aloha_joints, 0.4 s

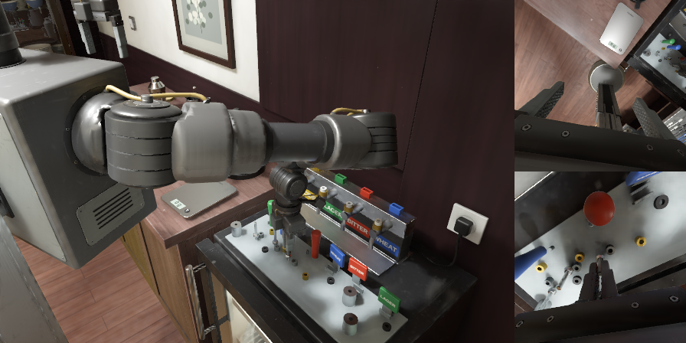R joints 76 40 -111 104 -63 -18 10, 440 -290 66, 0 0 -100, -62 -79 0, 6. L joints 170 15 -145 122 -32 54 -172, 384 187 560, 0 0 -100, 0 -100 0, 110. Torso joints 941. Base. Camera -229 -616 766, 72 45 -53, 50 -86 -4
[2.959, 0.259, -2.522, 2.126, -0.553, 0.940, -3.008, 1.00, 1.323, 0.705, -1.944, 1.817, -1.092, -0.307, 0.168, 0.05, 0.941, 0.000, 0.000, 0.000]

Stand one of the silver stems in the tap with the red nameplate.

[2.960, 0.260, -2.522, 2.127, -0.553, 0.939, -3.007, 1.00, 1.391, 0.731, -1.919, 1.874, -1.159, -0.264, 0.207, 0.00, 0.941, 0.000, 0.000, 0.000]
